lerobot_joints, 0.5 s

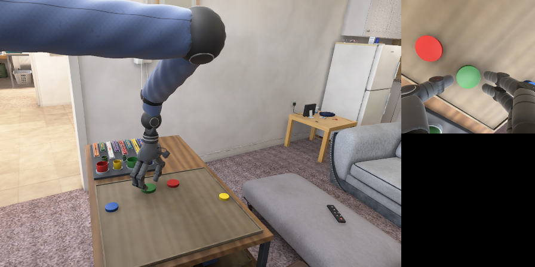R joints 92 45 -122 104 -62 -2 -33, 679 -305 40, -7 0 -100, -100 -1 7, 61, tips 0 -42 169, 15 41 170, -15 41 170. Torso joints 796. Base. Camera -41 -923 616, 82 45 -35, 49 -87 5
{"j1.pos": 92.0, "j2.pos": 44.6, "j3.pos": -121.8, "j4.pos": 104.2, "j5.pos": -62.3, "j6.pos": -2.5, "j7.pos": -32.9, "grip.pos": 40, "thumb_x.pos": 0.0, "thumb_y.pos": -42.1, "thumb_z.pos": 168.7, "index_x.pos": 15.2, "index_y.pos": 40.8, "index_z.pos": 169.8, "middle_x.pos": -15.2, "middle_y.pos": 41.1, "middle_z.pos": 169.8, "t1.pos": 796.0, "forward.pos": 0.0, "left.pos": 0.0, "turn_left.pos": 0.0}

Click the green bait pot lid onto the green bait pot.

{"j1.pos": 91.5, "j2.pos": 44.4, "j3.pos": -121.9, "j4.pos": 103.9, "j5.pos": -62.0, "j6.pos": -2.9, "j7.pos": -32.9, "grip.pos": 40, "thumb_x.pos": 0.0, "thumb_y.pos": -42.5, "thumb_z.pos": 169.1, "index_x.pos": 15.2, "index_y.pos": 41.2, "index_z.pos": 170.5, "middle_x.pos": -15.2, "middle_y.pos": 41.3, "middle_z.pos": 169.7, "t1.pos": 796.0, "forward.pos": 0.0, "left.pos": 0.0, "turn_left.pos": 0.0}
